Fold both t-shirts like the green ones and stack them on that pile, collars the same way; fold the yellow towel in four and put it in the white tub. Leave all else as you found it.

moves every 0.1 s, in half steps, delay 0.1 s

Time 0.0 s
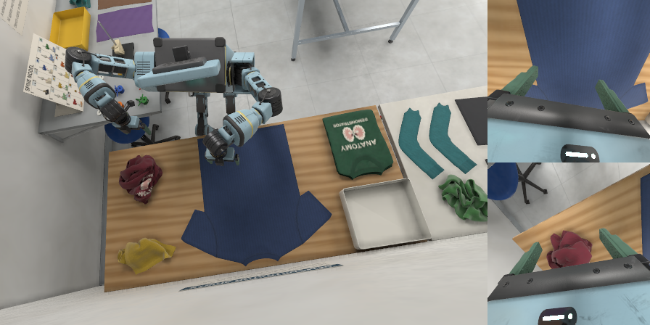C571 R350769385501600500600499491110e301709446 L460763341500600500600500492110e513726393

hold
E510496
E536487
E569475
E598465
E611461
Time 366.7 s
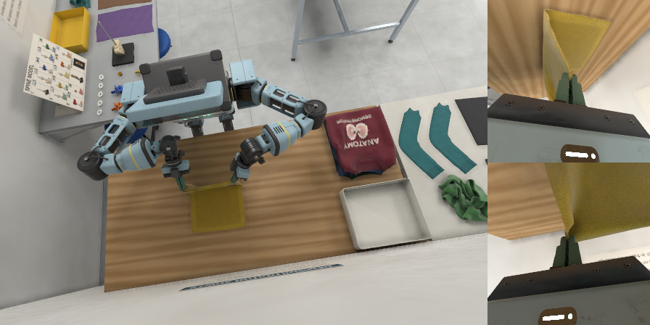C571 R412770310510573432599500515003e332726329 L469770319457584466514469406004e557734380

R512534435508500501500 L512532437508500501500e480512471
R510532433506500501500 L510532433508500501500e477506468
R510536435508500501500e503528494 L510536435508498501500
R509542441510500502500 L509542441508498501500
R511546445510500502500 L508548447510500502500
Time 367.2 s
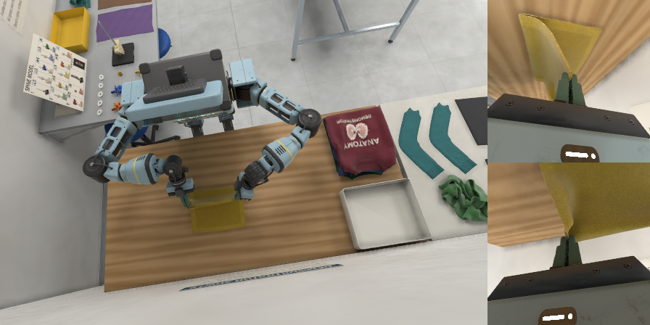C571 R415780293509578438599500515003e333733327 L472780302456585472515477404004e552738372

R510552449510500502500 L509552453510500502500
R507558455510500502500 L509556457510500502500
R506560460512500502500 L506560460512500500500
R508562465514500502500e521524493 L506564464514498500500
R505562468514500502500e519522495 L505562470514498502500
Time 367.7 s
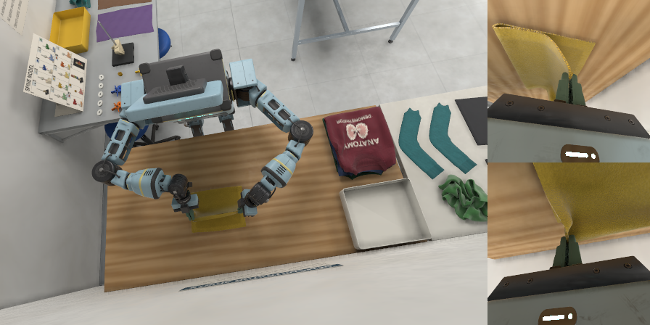C571 R417795281508584446599500515003e337742325 L474795289455587482515487402004e544745364

R503550478510500502500e515520496 L503550478512500502500
R502536488508500501500 L502536488508500501500
R501518494 L501518496
L500504500
hold
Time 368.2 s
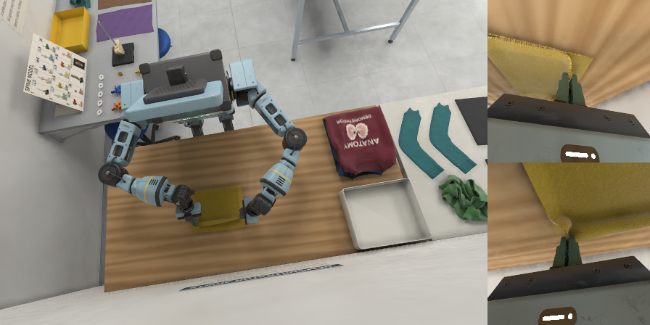C571 R418805276507588453599500515003e341746324 L475805285453588488515495401004e538751359

L502500500502500500500
hold
L500500500
R500500500
R500504498 L499506496502500500500
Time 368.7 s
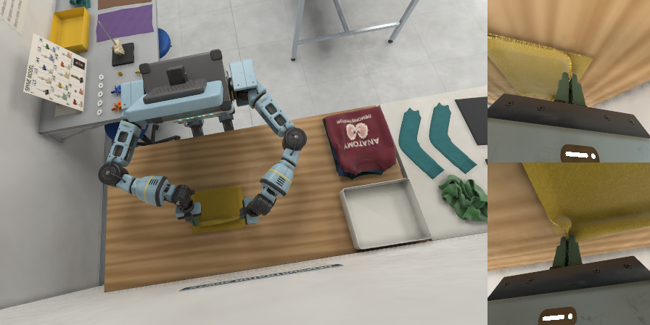C571 R418805276507588453599500515003e341746324 L475805285453588489515495401004e538751359

R501512496502500500500 L499512492
R499518492504502501500 L498518488504502501500
R500522490504502501500 L496522485504502501500
R500524488504502501500 L496524485504502499500
R500524490504502501500 L500524486504502499500
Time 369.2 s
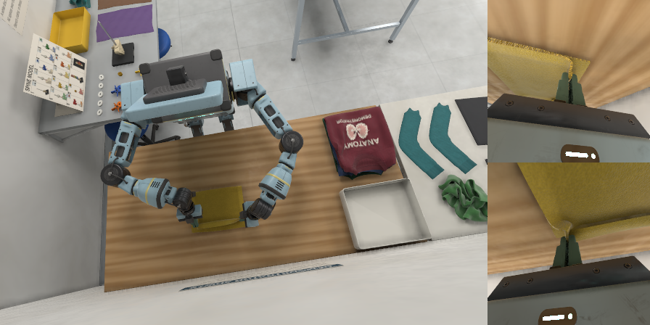C571 R418810274506589455599500514003e343748324 L474810282453588491514498401004e534754357

R499518492 L502520490504502501500e481504489
R501512494502500500500 L501514494
R501506496 L501506496502500500500
hold
hold
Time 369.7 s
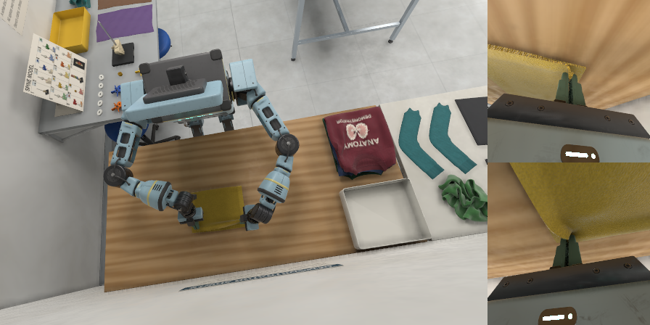C571 R418813273506590457599500514003e344750324 L474813280452588494513500401004e530755354

hold
R496500499500500500540 L503500496500500500540
R492500499500500500540 L503500494500500500540
R490500498500500500540 L500500490500500500538
R488498498500500498529 L500498488
R486498498 L502498488
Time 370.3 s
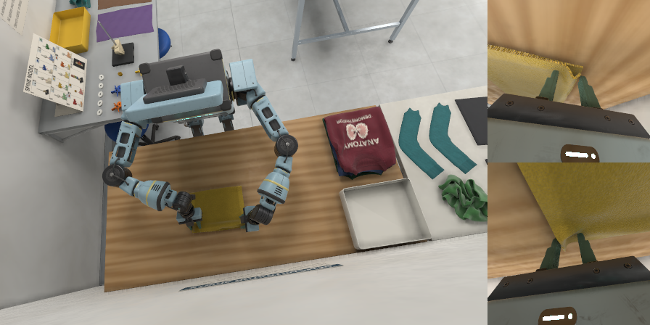C571 R416813272506590457599500514040e343751324 L475813279452588494513500401046e529755353

R486500498500498500500 L502498488
R490500498 L500498490
R492498499502500500500 L501494492498498500500
R494488499504500499500 L501476494498494500500
R494476497507500497500 L500456498500490500500
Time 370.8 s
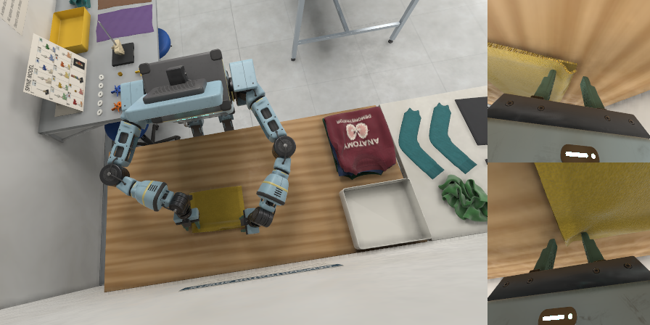C571 R413813272507590458599499515048e340750325 L475812276453588493514500401048e526755352

R496474497511500496500 L486442510500480500500
R498478500513500496500e500482498 L472440524500468500500e540458518
R502484502510500498500 L463456533500464500500
R502490502509500497500 L456476538502464500500
L451492539502464500500
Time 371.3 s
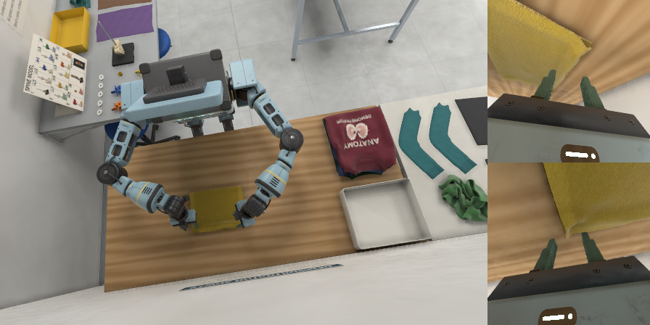C571 R413807272510594466599495515048e339747325 L469799281456588481538499408048e534747356

R500496500504500499500 L450494537502464500500
R500498502506500499500 L447496538502464500500
R502498502 L444496538500462500500
R502498502504500499500 L442498537502462498500
R502498502504498499500 L442498537502464500500e471478481
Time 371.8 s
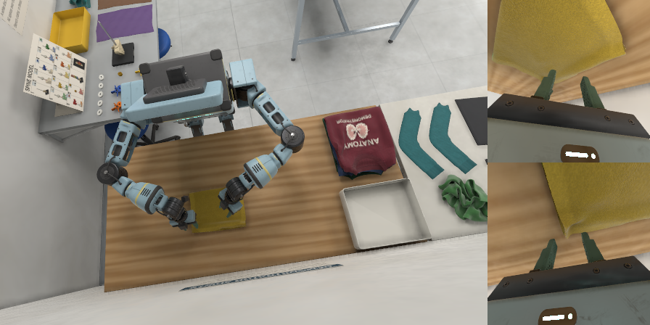C571 R413806272511595470599493514048e340747325 L454797292465588468567499426048e535741356

R500500500504498499500 L442500535502464500500e463478478
R502500502504500499500 L442500531502462498500
R502500502504500499500 L445502528501462496500
R500500502504500499500 L447502528501464496500
L449502528501464496500
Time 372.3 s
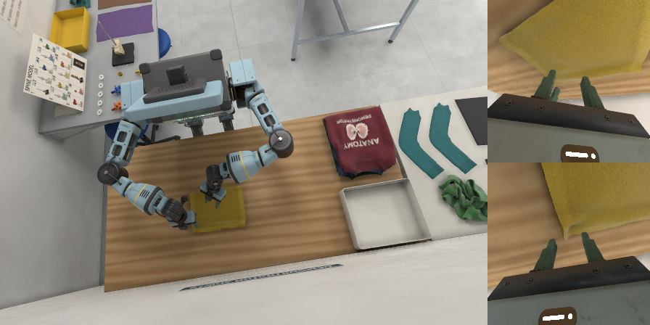C571 R413806273513596474598491515048e340747325 L439798300480589459588498453048e523737349

R502500502502500498500 L449504526501464494500
R504502503 L449506526501464494500
R502502502502500498500 L450508525503464494500
L450510523501464494500e413498484
R500502500502500498500 L447512518501464494500
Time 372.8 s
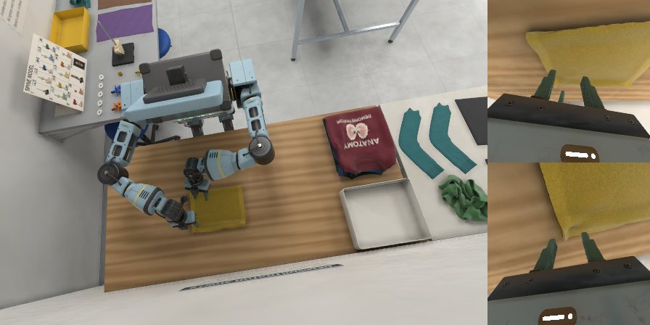C571 R414806273514596477598489515048e340747325 L425799307499590457599493485048e503736343

L444518511501466494500
R502504502 L444526507501468494500
R502502502500500498500 L453530501499476496500
R500502500 L466530497498484498500
R500502500 L485520496
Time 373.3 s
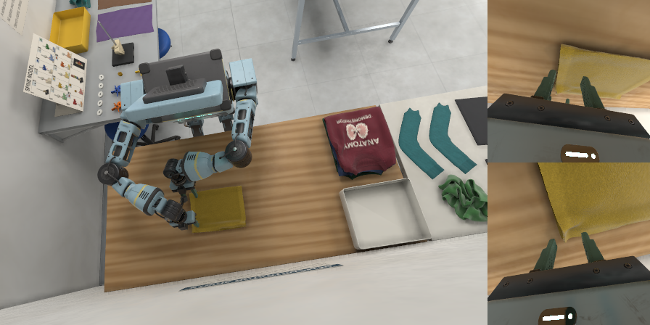C571 R414807274516596477598488514048e340748325 L411805309516590458598488513048e479740342

L496508499500498500500
hold
hold
R500512500 L500510502
R502524502 L500522502
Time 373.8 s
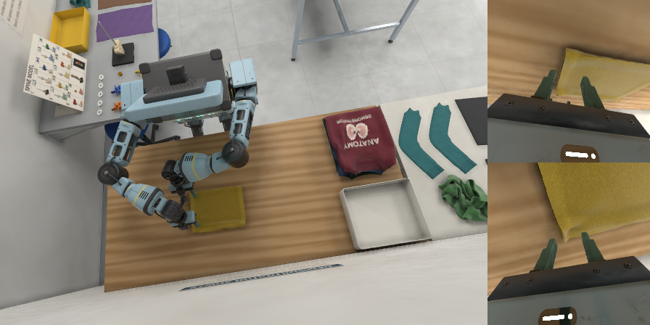C571 R414807274516596477598487515048e340748325 L410807309517589459598488515048e475742342

R501528504500498502500 L500528502e498508500
R502524502 L500526500
R502516502 L502516502
hold
L500500500
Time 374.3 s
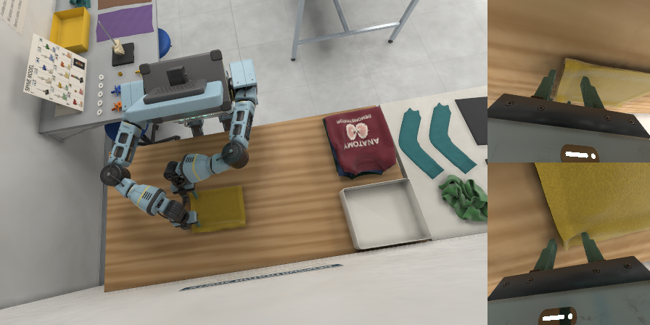C571 R414813274515596477598488515048e340751325 L410813310517589459598488515048e474745342

hold
R498504500
R498512500 L500510498
R498520500 L501518496
R500518498500500498500 L501516494
R503512496 L501508496
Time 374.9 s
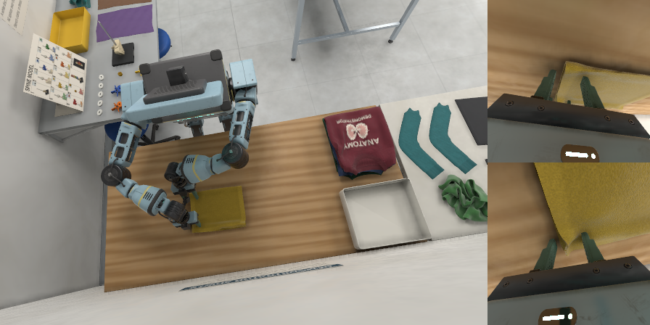C571 R414816274515596478598488515048e340753325 L410815309517589459598488515048e474746342

R500508498 L500506498
R500510498 L501506496
L501506496
R500508498
hold
hold
R500508498500500500500
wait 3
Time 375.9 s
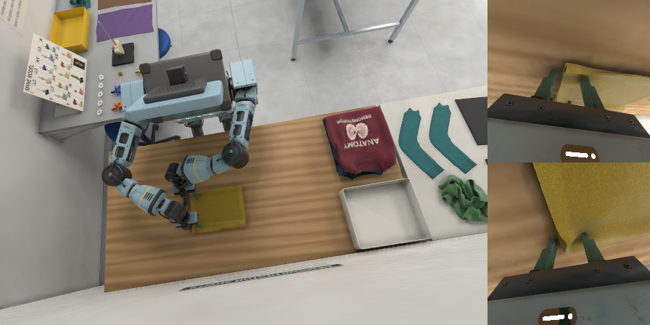C571 R414816274515596477598488515048e341753325 L410816309517589459598488515048e474747342

hold
R502510498500500500460 L505506497500500500460
R506510499500500500460 L507508497500500500460
R512508502500500500460 L510506498500500498460
R508510501500500500490 L510506500500500500490
R506510501502500500494 L508508499502500500492
R506512501 L508508501502500500495
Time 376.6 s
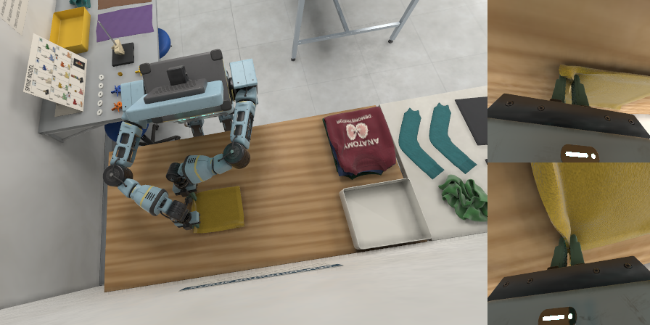C571 R417816274516596477598487515007e342753325 L412816309517589458598488515011e476746342

R508512503 L512508502502500500495
R512510504 L514508502500500500495
R512510504 L512508500
hold
hold
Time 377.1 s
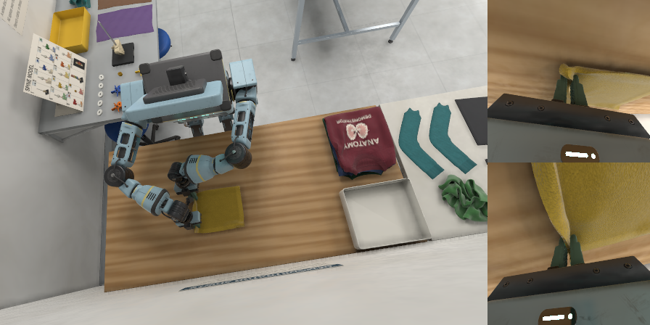C571 R418816274516596477598487515007e343754324 L414816309517589458598488514009e478746342

R502508500 L504506499
hold
L504508499
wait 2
R504496503500500502500 L506496499502500502500
R506482503499500504500 L508482499501498504500
R512464502499500506500 L512464502501498506500
R516452502499500508500 L514454504501498508500
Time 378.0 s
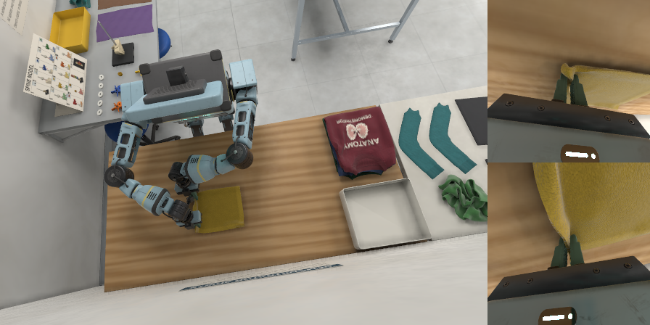C571 R419814275514596477598489515007e344753324 L415814309516590459598489515009e480745341

R519450505498500510500 L517452505498500510500e536470500
R523454506498500510500 L522454503498500510500e544470501
R530458505498500510500 L530458505498500512500e550474502
R534464505498500512500 L536464506498500510500
R530468503498500510500 L532468503499500508500
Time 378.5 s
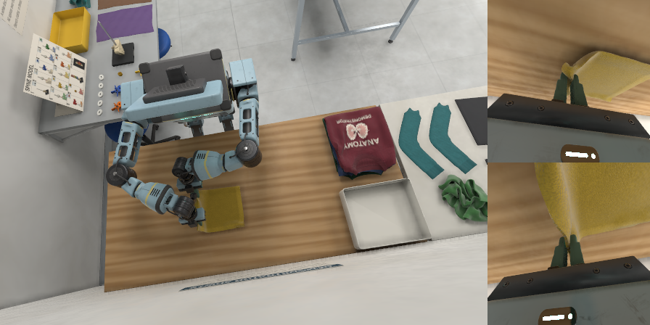C571 R425802276506597476599497515007e352745322 L420802310509590458599498515008e491738341

R522480503499500506500 L522482503499500506500
R512492502 L510492502
hold
hold
hold
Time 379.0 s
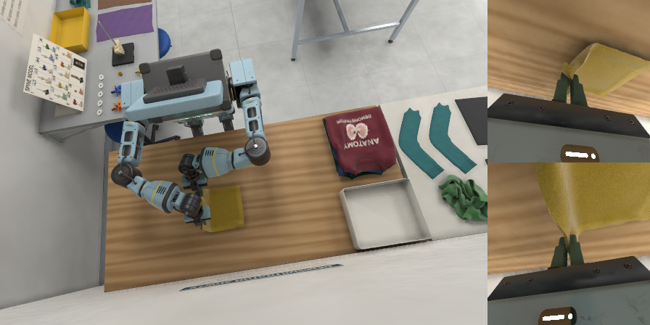C571 R430797277502597475599502515007e359742322 L425797311505590457599502515008e499736342

hold
hold
R500502500
hold
R500502500
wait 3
B500502500
B500507500
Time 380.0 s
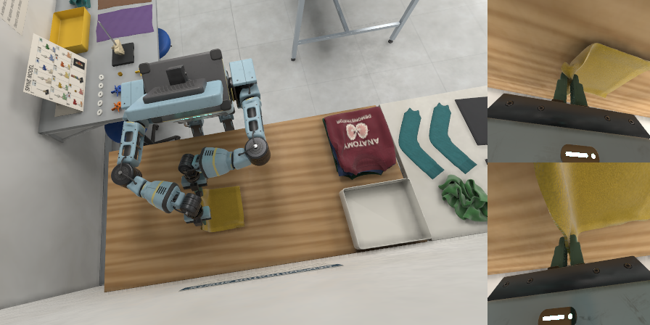C571 R430797277502597475599502515007e359742322 L425797311505590457599502515008e498736342

B500515499
B500522499
B500527499
L502500500500500502500 B500531499
B499532499
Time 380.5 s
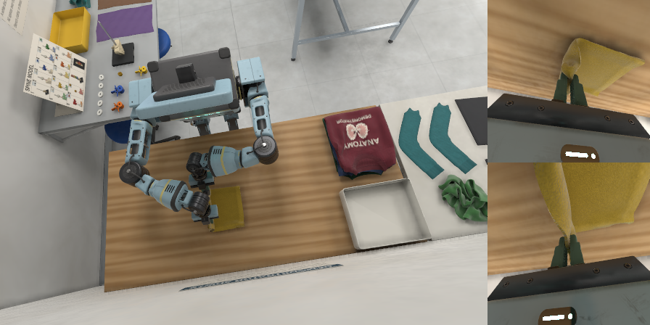C571 R440797278502597475599502515007e367742323 L435797313505590457599502515008e507736343

B499531499
B500528499
B500523499
B500516500
B500508500
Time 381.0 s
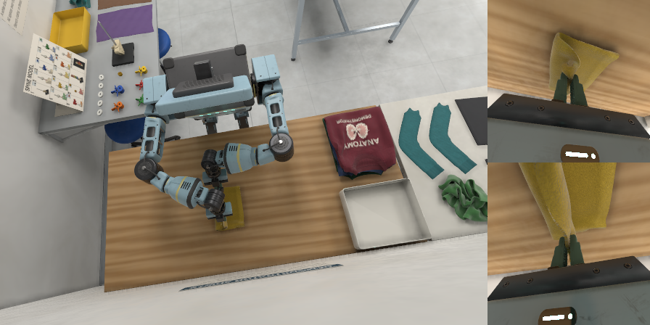C571 R454797281501597475599502515007e383742326 L450797315504590457599502515008e522736346

hold
hold
hold
hold
hold
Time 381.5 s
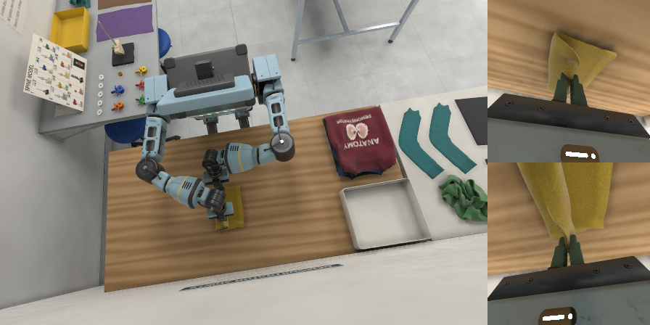C571 R455797281502597475599502515007e384742326 L451797315504590457599502515008e524736346

hold
hold
R508502499499500506500 L508502499499500506500
R518504499498500512500 L518506501498500512500
R530508500498500516500 L528512500497500518500
R533512499497500520500 L532514501497498520500
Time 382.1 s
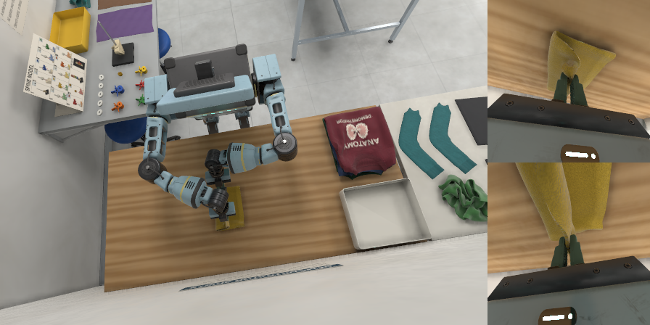C571 R457798281498597475599506515007e389742326 L452798315501590456599506515008e528737346

R531518499494500523500 L533518499497498522500
R530520500494500525500 L531522499496500524500
R528524500496500526500 L528526500496500526500
R524526500496500524500 L524528500496500526500
R520530501497500522500 L520530499496500524500e552532528
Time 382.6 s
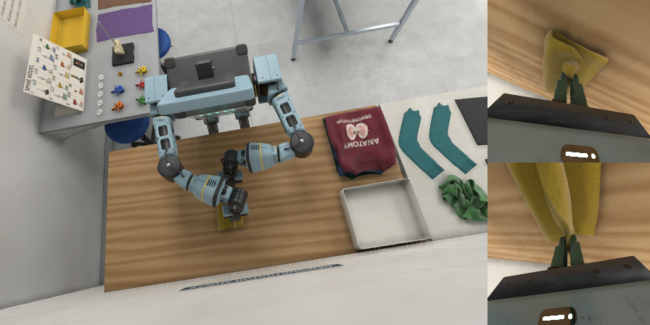C571 R465803281477593472595528514007e409743329 L461803315483587454595527515008e546746352

R518532501497498520500 L516532500497500522500
R512526500496500516500 L512526502496500516500
R508518501496500512500 L508520501497500510500
R502510500 L502510500499500506500
hold
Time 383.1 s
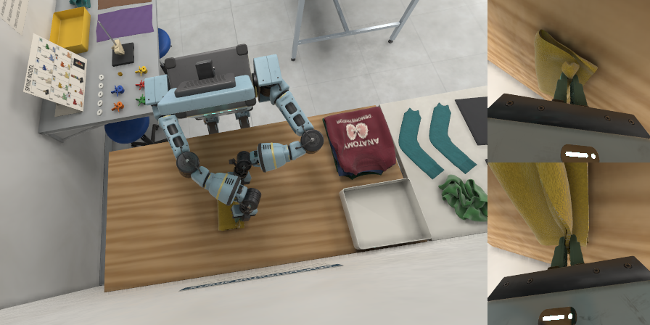C571 R469810281462587469589543514007e424748334 L465810316469581451589543514008e557754358

hold
hold
R500500498501500494540 L500500498501500494540
R500498498502500486540 L498498498502500486540
R496496497505500481540 L496498497503500480539
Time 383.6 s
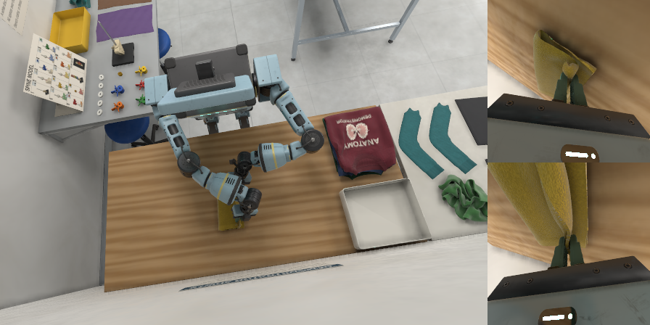C571 R470811281464588469590542514011e423748334 L465810316469582451590542514016e556754358

R496496499506500477529 L496498497504500476500
R498498500504500474500e444492482 L498498500504500474500
R498500500504500474500 L498500500504500474500
R496500499504500474500 L496500499504500472500e451472476
R496502501504500474500 L496500499504500474500
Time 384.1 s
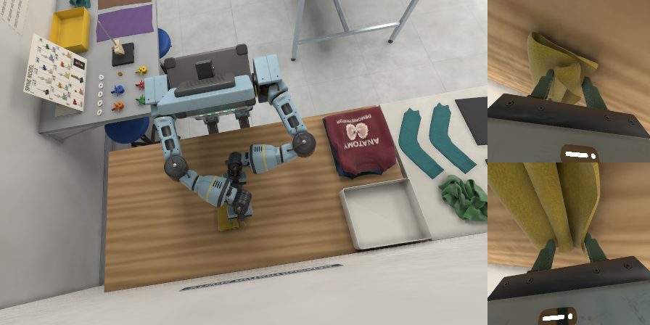C571 R469810280483595472597521515054e410747329 L464810315487588454597522515055e546748352

R496502499503500478500 L496500499503500480500
R498502500504500486500 L498500502502500486500
L500500500501500492500
R502500500500498498500
hold
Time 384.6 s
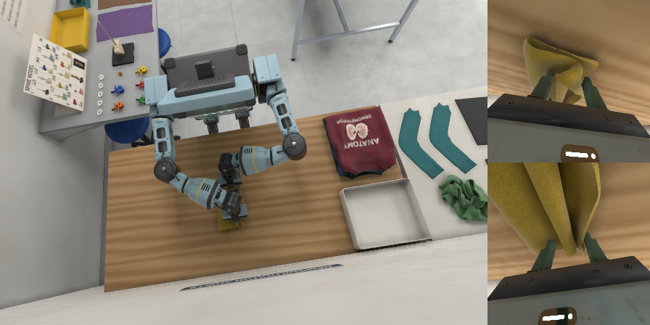C571 R468810280498597475599505515054e400749327 L464810315502590456599505515055e537744349

hold
hold
hold
hold
hold
